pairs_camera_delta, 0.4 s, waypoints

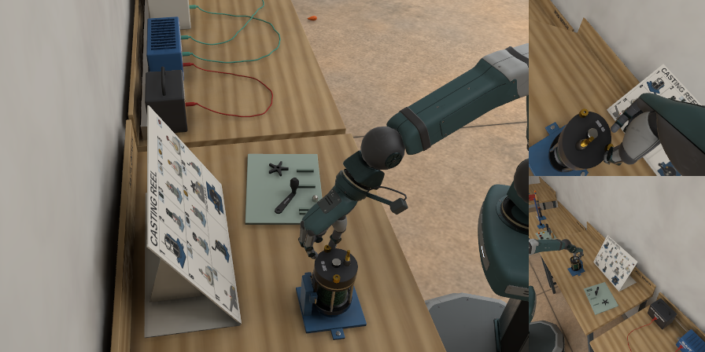R 108 143 1069, 1 75 67, -93 25 -27, 20, tips 6 17 125, 16 61 125, 7 44 74. Base. Camera 969, 0 -75 -66

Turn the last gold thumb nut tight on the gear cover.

position x=+27 y=-7 z=+9 rotation rx=-0.4 ry=+0.2 rz=+0.8 grip=-20 thumb thumb_x=+12 thumb_y=+19 thumb_z=-2 index index_x=+0 index_y=+0 index_z=+0 middle middle_x=-1 middle_y=+0 middle_z=+0 | base forward=+0 left=+0 turn_left=+0.1
